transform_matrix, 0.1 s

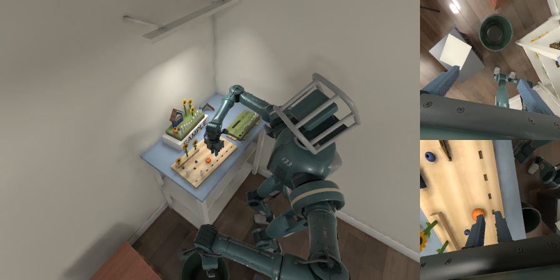R 402 -222 116, 0 0 -100, -71 71 0, 20. L 459 340 239, 0 0 -100, 0 -100 0, 110. Base. Camera 427 508 1060, 0 -66 -75, -100 7 -6
right matrix: -0.706 -0.709 -0.002 0.402 -0.709 0.706 -0.001 -0.222 0.002 0.001 -1.000 0.116; gripper: 0.020
left matrix: 1.000 0.001 0.001 0.459 0.001 -1.000 0.001 0.340 0.001 -0.001 -1.000 0.239; gripper: 0.110
base: 0.000 0.000 0.000

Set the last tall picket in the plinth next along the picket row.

right matrix: -0.712 -0.703 0.006 0.439 -0.703 0.712 0.001 -0.184 -0.005 -0.003 -1.000 0.117
left matrix: 1.000 0.001 0.000 0.459 0.001 -1.000 0.000 0.341 0.000 0.000 -1.000 0.239
